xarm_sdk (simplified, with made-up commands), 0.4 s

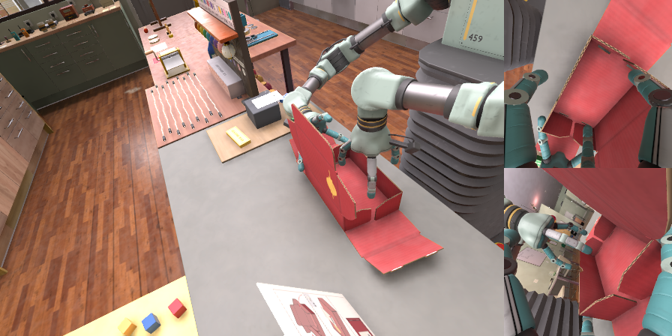R 523 -90 101, 10 99 -10, -1 -10 -99, 142, tips 0 -101 133, 91 51 133, -91 51 133. L 499 42 100, -2 0 -100, 59 81 -1, 130, tips 0 73 147, 63 -36 147, -63 -37 147. Base. Camera 864 428 650, -14 -72 -68, -89 39 -23
right.set_servo_cartesian([522.6, -90.2, 100.7, -95.8, 0.2, -5.7])
right.set_gripper_position(850)
right.move_thumb(0.0, -101.1, 132.8)
right.move_index(90.5, 50.9, 133.4)
right.move_middle(-90.6, 51.1, 133.3)
left.set_servo_cartesian([499.3, 42.1, 100.1, -179.5, -1.0, 144.0])
left.set_gripper_position(780)
left.move_thumb(0.0, 73.5, 146.8)
left.move_index(63.2, -36.5, 146.7)
left.move_middle(-63.2, -36.9, 146.8)
base.move(0.0, 0.0, 0.0)

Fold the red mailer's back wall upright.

right.set_servo_cartesian([523.0, -88.6, 100.5, -95.9, 0.2, -5.7])
right.move_thumb(0.0, -100.8, 133.0)
right.move_index(86.1, 50.0, 136.4)
right.move_middle(-86.5, 49.8, 136.2)
left.set_servo_cartesian([497.2, 93.1, 130.1, -180.2, 0.0, 144.4])
left.set_gripper_position(787)
left.move_thumb(0.0, 73.7, 146.7)
left.move_index(63.9, -36.9, 146.3)
left.move_middle(-63.9, -37.4, 146.6)
base.move(0.0, -0.1, 0.0)
